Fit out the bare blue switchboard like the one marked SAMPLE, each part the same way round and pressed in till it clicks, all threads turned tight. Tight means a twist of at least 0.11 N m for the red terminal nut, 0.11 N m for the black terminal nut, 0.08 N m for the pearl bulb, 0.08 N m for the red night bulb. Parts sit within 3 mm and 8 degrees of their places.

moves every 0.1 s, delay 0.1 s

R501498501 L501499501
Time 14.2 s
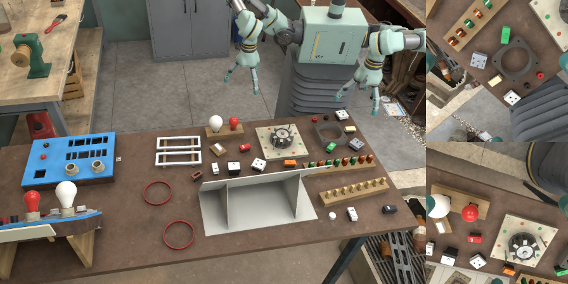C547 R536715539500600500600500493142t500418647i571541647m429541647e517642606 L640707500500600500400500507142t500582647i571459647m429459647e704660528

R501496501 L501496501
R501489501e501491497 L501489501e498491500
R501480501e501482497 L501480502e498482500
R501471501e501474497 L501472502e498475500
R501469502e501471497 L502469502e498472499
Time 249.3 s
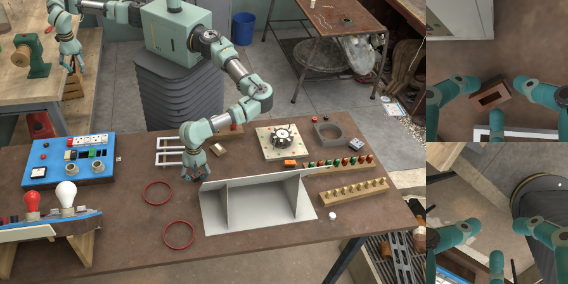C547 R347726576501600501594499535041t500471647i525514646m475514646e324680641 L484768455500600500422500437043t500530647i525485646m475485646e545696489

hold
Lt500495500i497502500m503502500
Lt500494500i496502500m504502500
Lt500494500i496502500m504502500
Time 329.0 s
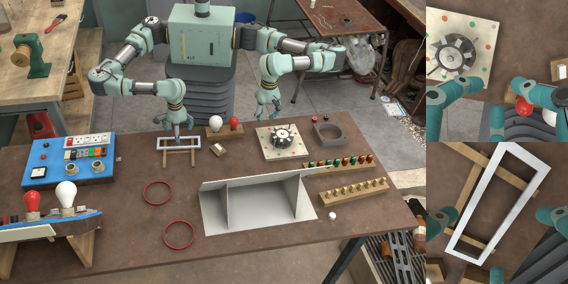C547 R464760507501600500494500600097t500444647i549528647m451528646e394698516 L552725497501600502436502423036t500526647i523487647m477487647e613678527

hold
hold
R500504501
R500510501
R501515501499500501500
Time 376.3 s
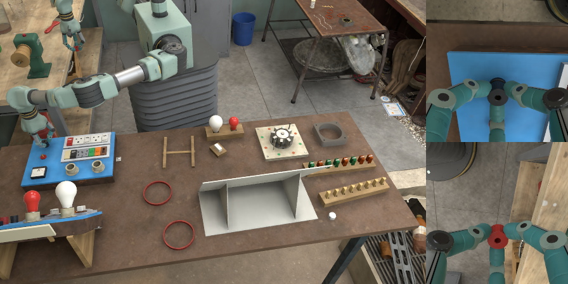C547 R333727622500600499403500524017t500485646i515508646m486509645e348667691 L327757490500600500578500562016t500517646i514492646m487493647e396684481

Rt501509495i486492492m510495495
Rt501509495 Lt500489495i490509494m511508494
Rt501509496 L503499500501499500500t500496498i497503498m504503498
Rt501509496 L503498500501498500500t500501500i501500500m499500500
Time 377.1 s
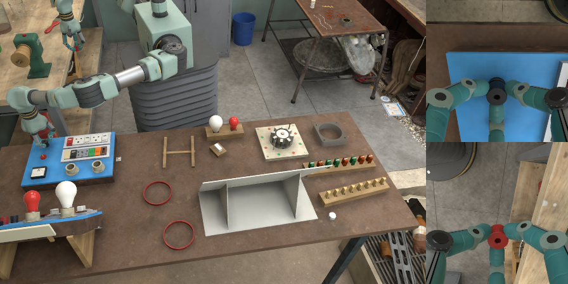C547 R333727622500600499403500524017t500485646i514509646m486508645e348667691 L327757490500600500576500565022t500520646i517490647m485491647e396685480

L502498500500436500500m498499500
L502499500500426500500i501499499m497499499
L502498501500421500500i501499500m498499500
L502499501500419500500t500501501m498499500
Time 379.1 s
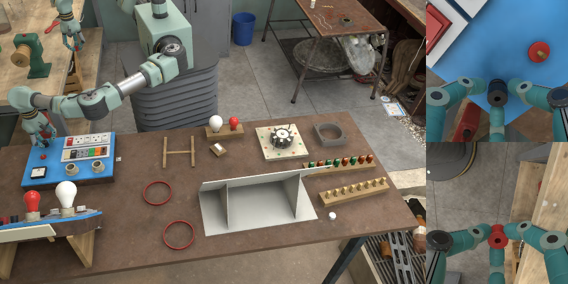C547 R333727622500600499403500524017t500485646i514509646m486508645e348668691 L327757491500600500510500401029t500523647i520489647m480489647e397698479

L502499500501419500500e497515505
L501499500501419500500
L501499500500418500500
L501499500500422500500
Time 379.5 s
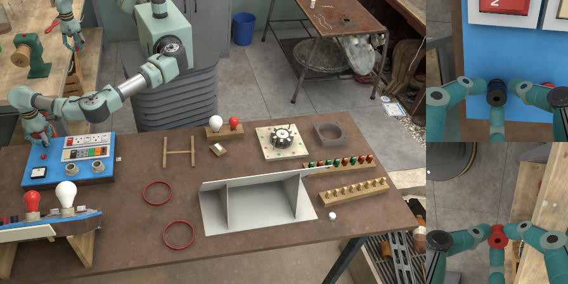C547 R333727622500600499403500524017t500485646i514509646m486508645e348667691 L327757491500600500582500443029t500523647i520489647m480489647e397702480

L502499500500442500500
L502498500500466500500
L502499500
hold
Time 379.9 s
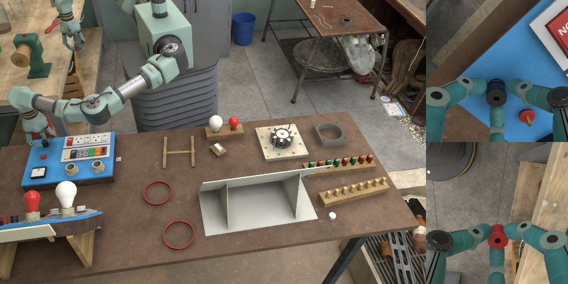C547 R333727622500600499403500524017t500485646i514509646m486508645e348667691 L327757491500600500600500499029t500523647i520489647m480489647e397704481

hold
hold
Lt500495500i496502500m504502500
L502498500500501500500t500494500i495503500m505503500
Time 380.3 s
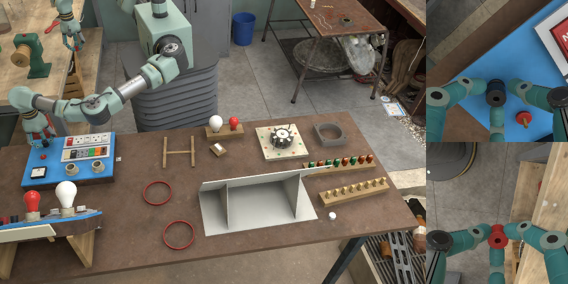C547 R333727622500600499403500524017t500485646i514509646m486508645e348667691 L327757491500600500600500501028t500522647i519489647m481489647e397704481

L502498500500502500500t500494500i495503500
L502497500500503500500t500494500i495503500m505503500
Lt500494499i499500499m501500499
L501498500500506500500t500497498i495503497m505503497
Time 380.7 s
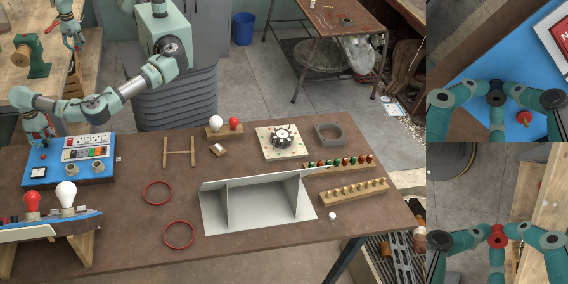C547 R333727622500600499403500524017t500485646i514509646m486508645e348667691 L327757491500600500600500499019t500516648i516491648m483491648e397704481

L501499499500524500500t500493496i488507494m512507494
L500498499500545501500t500489493i483511490m518510490
L500498499500563501500t500487494i482511490m519510490
L501498500500574501500t500487493i483510490m518508490
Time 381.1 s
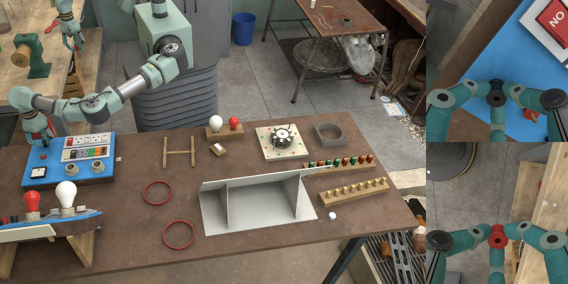C547 R333727622500600499403500524017t500485646i514509646m486508645e348667691 L327757491500600500593500464017t500515646i514492647m485492647e397702480

L501498500500579500500
L501498500500581500500
L501498500500581500500t500487494e495492503
L501498500500582500500
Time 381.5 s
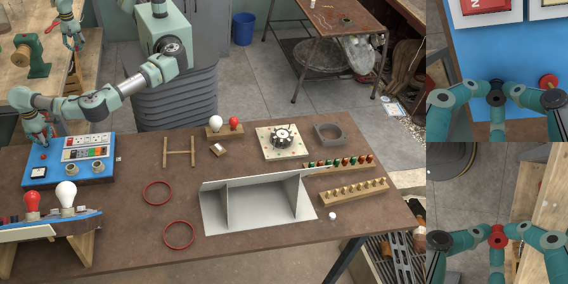C547 R333727622500600499403500524017t500485646i514509646m486508645e348667691 L327758490500600500535500406016t500515646i514492647m485492646e397698480

L501498500500582500500
L501498500500582500500
L502498501500582500500
L502498500500582500500
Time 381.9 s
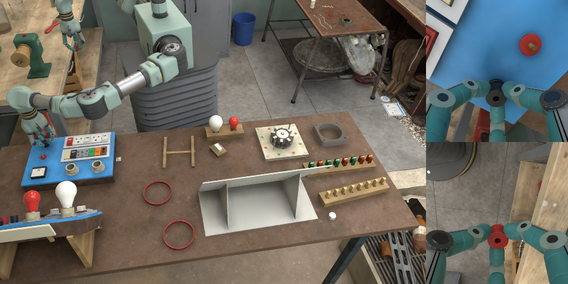C547 R333727622500600499403500524017t500485646i514509646m486508645e348667691 L327758490500600500451500413016t500515646i514492647m485492646e397695480

L502498500500582501500
L502498500501582500500
L502498500500582500500
L502498500500582500500
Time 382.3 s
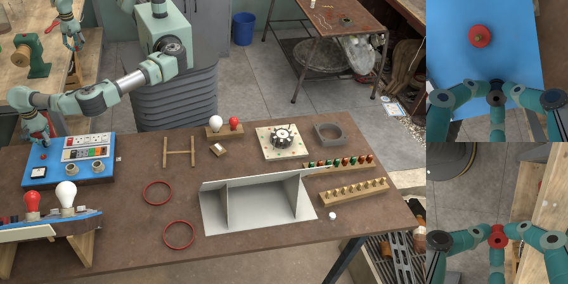C547 R333727622500600499403500524017t500485646i514509646m486508645e348667691 L327758491500600500402500482016t500515646i514492647m485492646e396692480

L502498500500582500500
L502498500501582500500
L502498500501582500500
L502498499500582501500i483511490m518507491
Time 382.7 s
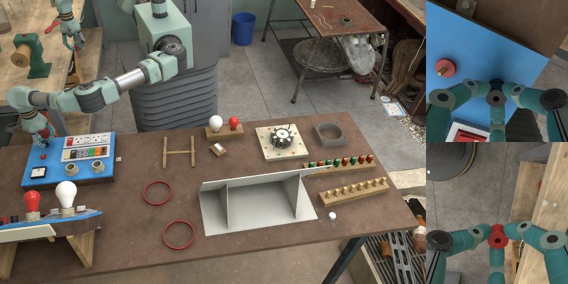C547 R333727622500600499403500524017t500485646i514509646m486508645e348667691 L327758491501600500423500564016t500515646i514492647m485492647e396689480

L502498499500582501500
L502498499500582501500
Rt501509495m510496495 L502498499500582500500
Rt501509495 L501498499500582500500
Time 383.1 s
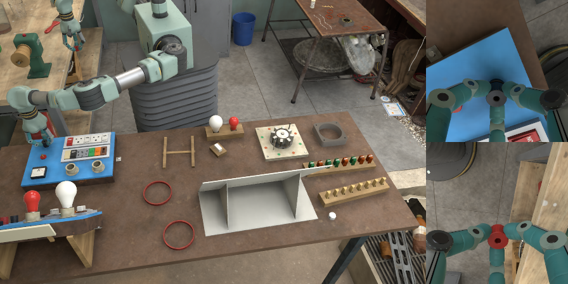C547 R333727622500600499403500524017t500485646i514509646m486508645e348668691 L327758491500600500499500600016t500515646i515492647m485492647e396686480

Rt501509496 L501498499500582500500
L501498499500578500500
L501498499500558500500
hold
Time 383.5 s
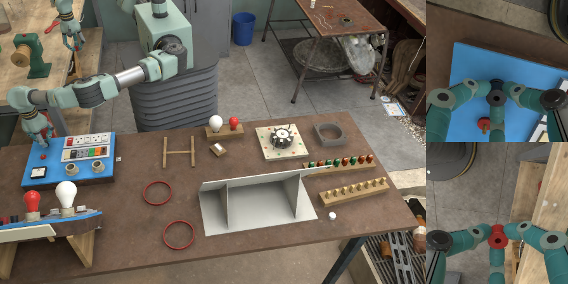C547 R333727622500600499403500524017t500485646i514509646m486508645e348667691 L327758491500600500572500569016t500515646i515492647m485492647e396684481

hold
hold
hold
hold
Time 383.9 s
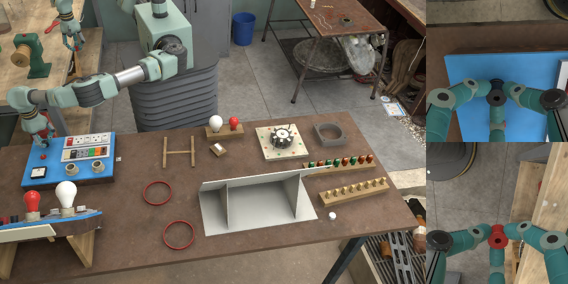C547 R333727622500600499403500524017t500485646i514509646m486508646e348668691 L327758491500600500580500559016t500515647i515493647m485492647e396684481

L501498500500499501500t500490495i487507493m513506494
L501497500t500497498i495503498m504502498
L501497500500498501500t500501500i501500500m499500500e500506500
L501497500500494501500t500502500i502499500m498499500e498505501
L501498500500475500500t500502500i503498500m498498500
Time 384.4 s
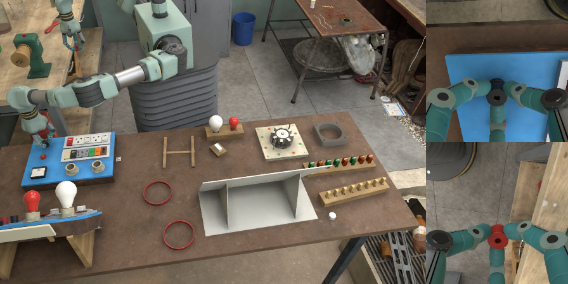C547 R333727622500600499403500524017t500485646i514509646m486508646e348667691 L327757491500600500580500560020t500518647i516492647m484492647e396685480

L501498500500453500500t500503500i503498500m497498500
L501499500500435500500t500504500i503497500m497498500
L501499500500425500500t500504500
L502499500500421500500t500502500
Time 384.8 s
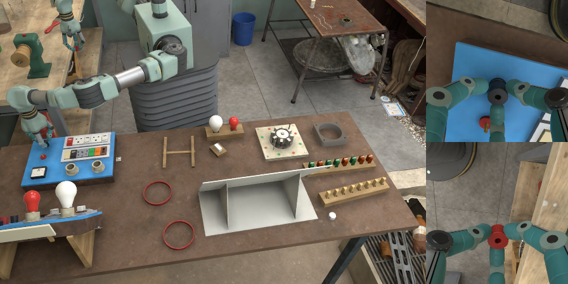C547 R333727622500600499403500524017t500485646i514509646m486508646e348668691 L326757491500600500544500590027t500522647i519490647m481490647e396686481

L502499500500419500500
L502499500500418501500
L502499500500418501500
L502499500500418501500e499512500
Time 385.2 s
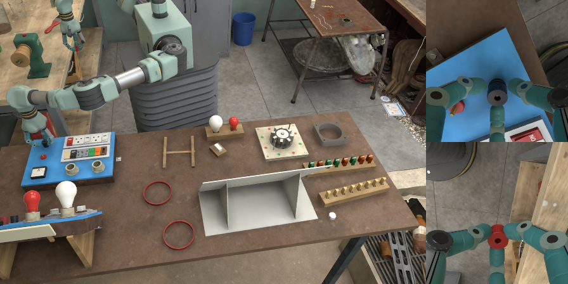C547 R333727622500600499403500524017t500485646i514509646m486508646e348668691 L326757491500600500460500592029t500523647i520489647m480489647e396687480

L502499500501418500500
L502499500501418500500
L502499499501418500500
L501498499500418500500
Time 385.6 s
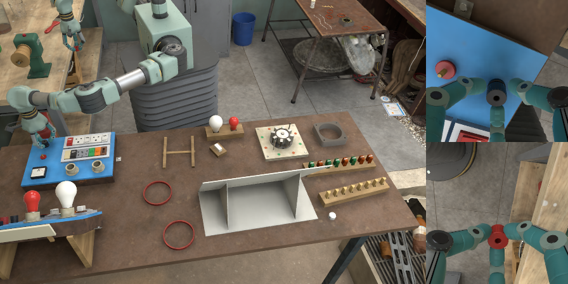C547 R333727622500600499403500524017t500485646i514509646m486508645e348668691 L327757491500600500404500529029t500523647i520489647m480489647e397690480

L502499500500418500500
L502499500500418500500
L502499501500418500500
L501498500500418500500
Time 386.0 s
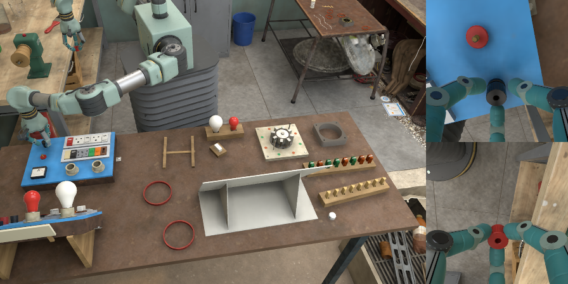C547 R333727622500600499403500524017t500485646i514509646m486508645e348668691 L327757491500600500416500445029t500523647i520489647m480489647e397693479

L501499500500418500500e499515504
L501499500500418500500
L502499500501418500500
L502499500501418500500
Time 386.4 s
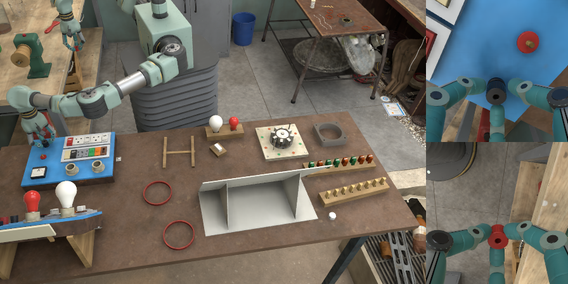C547 R333727622500600499403500524017t500485646i514509646m486508645e348667691 L326757491500600500488500401029t500523647i520489647m480489647e397697480

L502499500500418500500
L502499500500418500500
L502499500500418500500
L502499500500418500500
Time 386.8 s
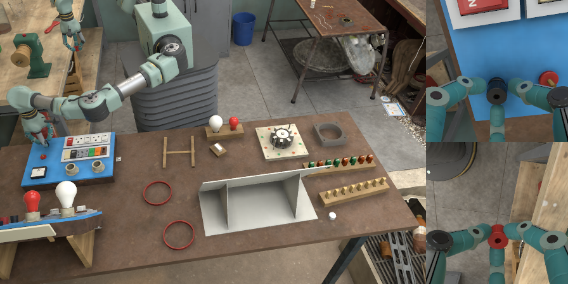C547 R333727622500600499403500524017t500485646i514509646m486508646e348667691 L327757491500600500568500427029t500523647i520489647m480489647e397701480

L501498499500422500500
L501499500500442500500
hold
L502499500500485501500
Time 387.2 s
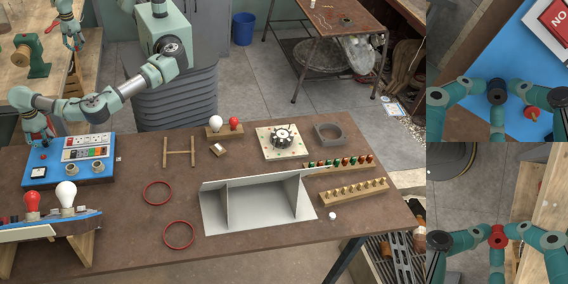C547 R333727622500600499403500524017t500485646i514509646m486508646e348667691 L326757491500600500600500494029t500523647i520489647m480489647e397703481

L502499500
hold
hold
hold
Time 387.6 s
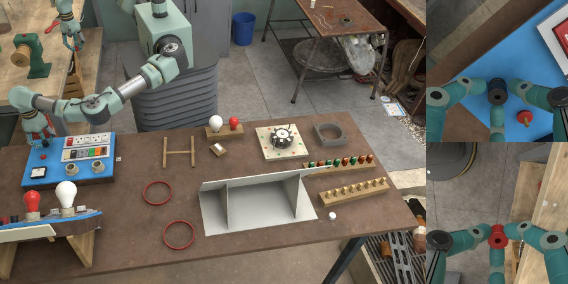C547 R333727622500600499403500524017t500485646i514509646m486508646e348667691 L327757491499600500600501502029t500523647i520489647m480489647e397704481

L501499500500501499500t500495500i495502500m505502500
Lt500494500i495503500m505503500
L501499500500502499500t500494500i495503500m505503500
L502499500500502500500t500498499i495503499m506503499
L502499500500503500500t500499499i495503499m506503499
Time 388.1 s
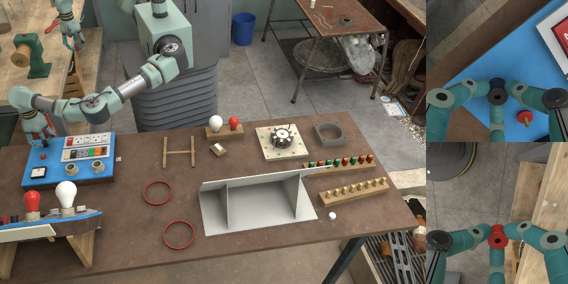C547 R333727622500600499403500524017t500485646i514509646m486508646e348667691 L327757491500600500600500501020t500519648i515491647m485491647e397703481

L502499500500506500500t500495498i496502498m505502498
L502499500500524500500t500489496i490506495m510506494
L502499500501545500500t500485493i484509490m516509490
L502499500501564500500t500485493i483510490m518510489
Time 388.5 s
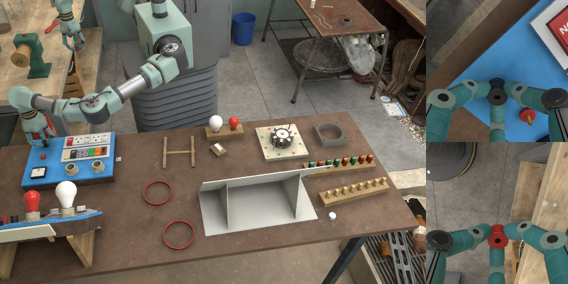C547 R333727622500600499403500524017t500485646i514509646m486508646e348667691 L327757491500600500598500481017t500517647i514491647m485493647e397702481

L502498500501574500500i484511490m518509490
L502498500500579501500t500487494
L502498500500581501500m518508490e498491500
L502498500500582501500
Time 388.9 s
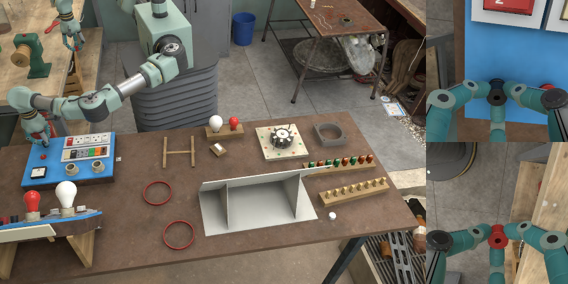C547 R333727622500600499403500524017t500485646i514509646m486508646e348667691 L327758491500600500554500416016t500516646i513491646m486493647e397699480

L502498500500582500500
L502498500500582500500
L502498500500582500500
L502498500500582500500
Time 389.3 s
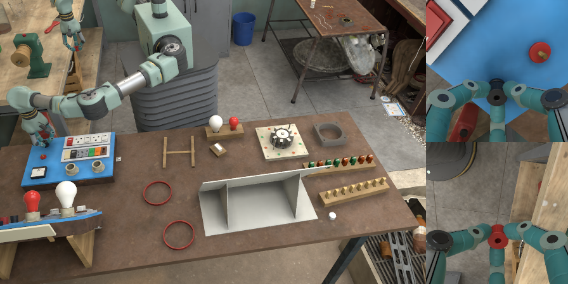C547 R333727622500600499403500524017t500485646i514509646m486508646e348668691 L327758491500600500471500404016t500516646i513491646m486493647e397695480

L502498500500582500500
L502498500500582500500
L502498500501582500500i485512490m518507490
L501499500501582500500
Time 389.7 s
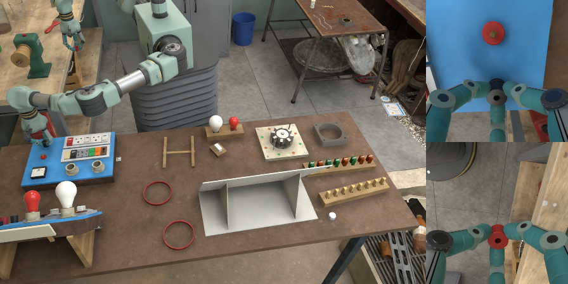C547 R333727622500600499403500524017t500485646i514509646m486508646e348668691 L327758491500600500408500461016t500516646i514491646m486493647e397692480

L501498500501582500500
L501498499500582501500
L502498499500582501500
L502499499500583501500e497498502
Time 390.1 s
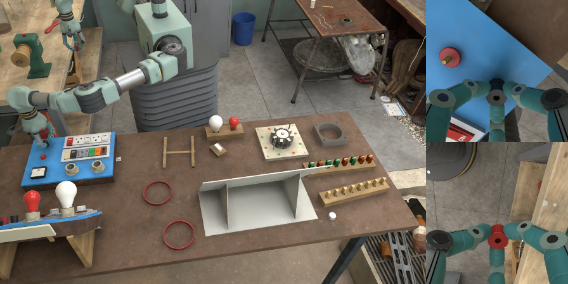C547 R333727622500600499403500524017t500485646i514509646m486508646e348668691 L327758491500600500411500545016t500516646i514492647m486492647e396689480

Rt501509496i486491492m510497496 L501498499500583500500
L501499499500582500500
L501498500500582500500
L501498500501582500500
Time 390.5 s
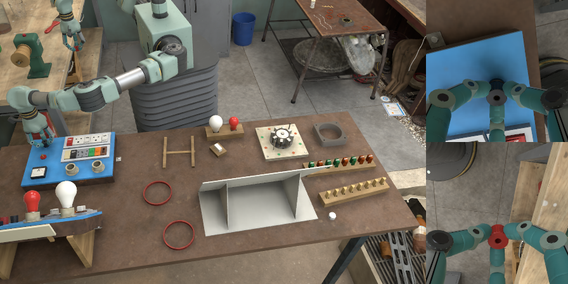C547 R333727622500600499403500524017t500485646i514509646m485509646e348668691 L327758491500600500478500597016t500516646i514492646m486492647e396688480

L501498500501582500500
L501499500501582500500
L501499500500579501500
L501499500500559501500
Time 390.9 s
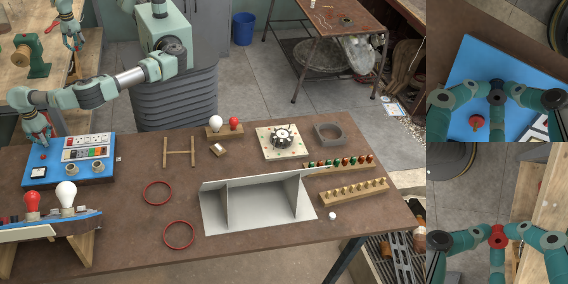C547 R333727622500600499403500524017t500485646i514509646m485509646e348668691 L327758491500600500560500580016t500516647i514492646m486492646e396685481

hold
hold
Lt500489496i487511492m516506492
Lt500491496i488510493m514505493
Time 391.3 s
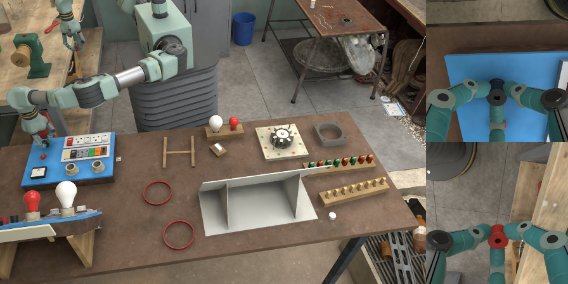C547 R333727622500600499403500524017t500485646i514509646m485509646e348668691 L327758491500600500581500559016t500516647i514492646m486492646e396685481

Lt500489495i486510492m516506492
Lt500491496i489508494m513505494
Lt500497499i496503498m504502498
L501498501500499500500t500501500i501500500m499500500
L501498501500498500500t500502500i502499500m498499500
L501498501500494500500t500503500i503499500m498498500
L502499500500476500500t500504500i504498500m497498500
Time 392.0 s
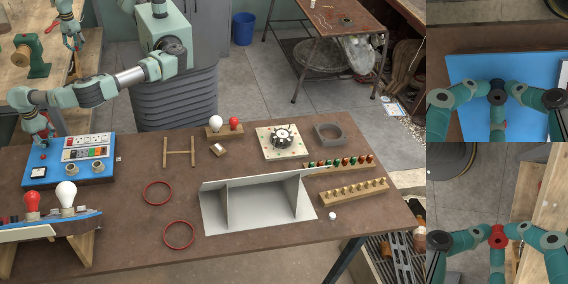C547 R333727622500600499403500524017t500485646i514509646m485509646e348668691 L327758491500600500580500560021t500519647i516491647m484491647e396685481

Rt501508496m511496495 L502499500500454500500t500504500m497497500
L502499500500435500500i502498500
L502499500500425500500
L502498500500421500500t500500499m499500500
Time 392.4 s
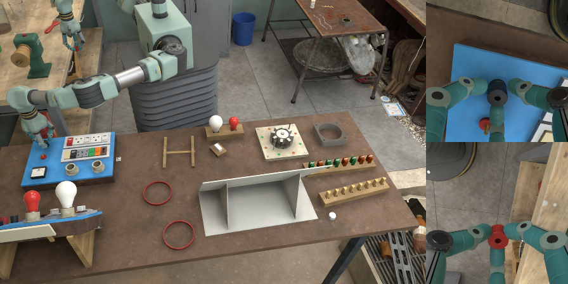C547 R333727622500600499403500524017t500485646i514509646m486509646e348668691 L327758491500600500545500589029t500523647i519489647m481489647e396686481

L502499500500419500500
L502499500500418500500e498511501
L502499500500418500500
L502499500500418500500
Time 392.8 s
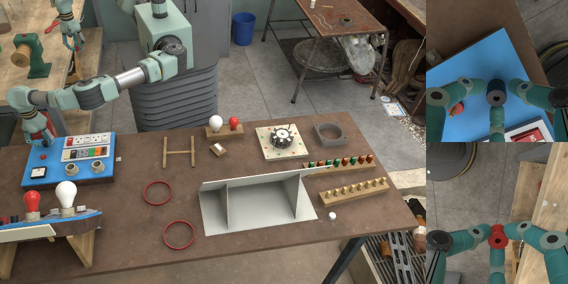C547 R333727622500600499403500524017t500485646i514509646m486509646e348668691 L327758491500600500462500592029t500523646i519489647m480489647e396688480

L501498500500418500500
L501499500499418500500
L502499500499417500500
L502499500500417500500
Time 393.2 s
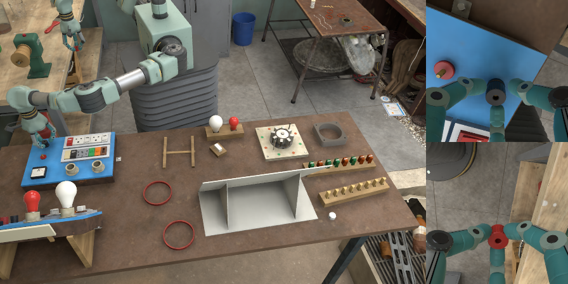C547 R333727622500600499403500524017t500485646i514509646m486509646e348668691 L327758491500600500405500530029t500523646i519489647m480489647e396690480

L502499500500418500500
L502499500500418500500e497513503
L502499500500418500500
L501499499500418500500
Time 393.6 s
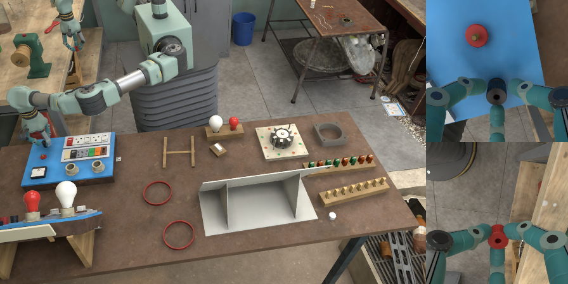C547 R333727622500600499403500524017t500485646i514509646m486509646e348668691 L327758491500600500416500446029t500523646i519489647m480489647e397693480

L501499499500418500500
L501499500500418500500
L502498500500418500500
L502499500500418500500
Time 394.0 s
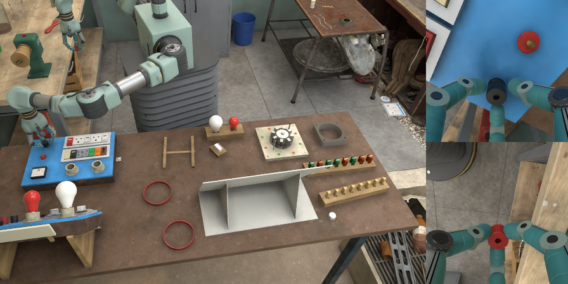C547 R333727622500600499403500524017t500485646i514509646m486509646e348668691 L327758491500600500487500401029t500523646i519489647m480489647e397696480

L502498500500418500500
Rt501508496i486492493m511495495 L502499500500418500500e497515505
Rt501508496 L502499500500418500500
Rt501508496 L501499500500418500500
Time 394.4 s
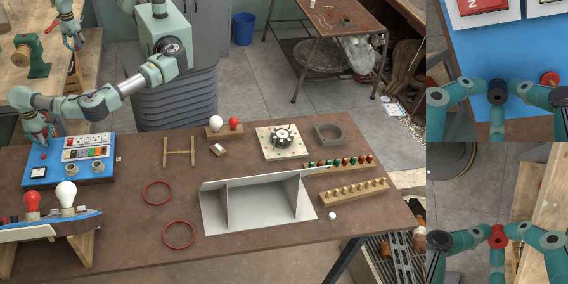C547 R333727622500600499403500524017t500485646i514509646m486509646e348668691 L327757491500600500568500426029t500523646i519489647m480489647e397700480

Rt501508496i485491492 L502499500500422500500
Rt501508497 L502499500500442500500
Rt501508496i486492492 L502499500500465500500
Rt501508496
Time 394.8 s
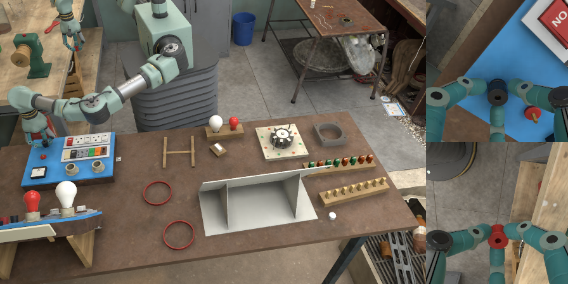C547 R333727622500600499403500524017t500485646i514509646m485509646e348668691 L327758491500600500600500493029t500523646i519489647m480489647e397703481

Rt501509496
Rt501508496
Rt501508496
Rt501508496 Lt500496501i496502500m505502500
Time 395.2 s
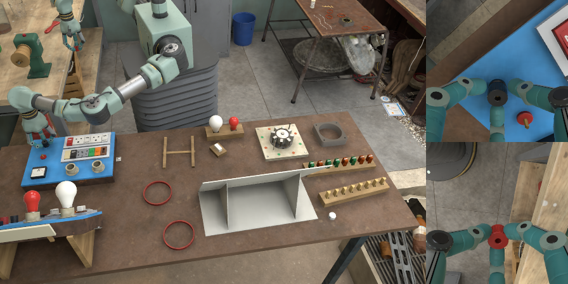C547 R333727622500600499403500524017t500485646i514509646m485509646e348668691 L327758491500600500600500502029t500523646i519489647m480489647e397704481

L501499500500501500500i495503500m505503500
L501499500500502500500t500495500m506503500
Lt500494499i495503499m506503499
L502498500500502500500t500498499i495503499m501501499
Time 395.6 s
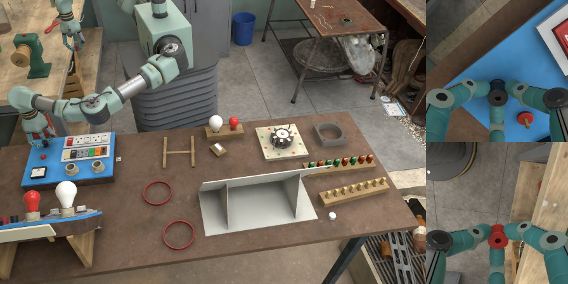C547 R333727622500600499403500524017t500485646i514509646m485509646e348668691 L327758491500600500600500501020t500518647i515491647m485491648e397704481

L502498500500502500500t500498499i498501499m503502498
L502499500500506500500t500493497i493504496m510505495
L501499499500524500500t500489495i488508493m516509492
L501498499500545500500i489507494m514508493
